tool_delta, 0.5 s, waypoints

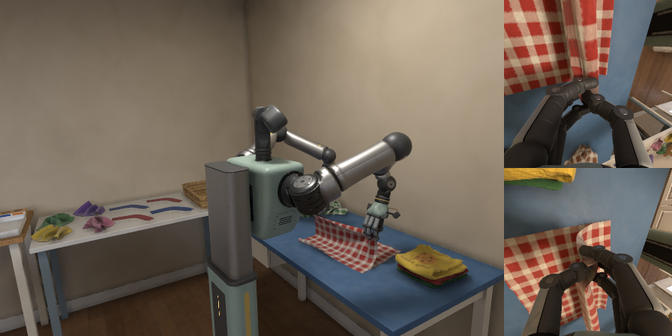R 490 601 1328, -30 94 -18, -77 -35 -54, 0, tips 0 -2 140, 23 -3 141, 0 15 148, -23 2 144. L 307 585 1603, -30 94 -18, -84 -35 -41, 0, tips 0 -1 141, 23 6 142, 0 -14 148, -23 4 142. Base. Camera 1559, -1 21 98, 100 5 0

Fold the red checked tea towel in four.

R502448519503499502500t500513493i500499500m500482493r500494497 L494443521501500500500t500487491i500500500m500520492r500501499 B500500500
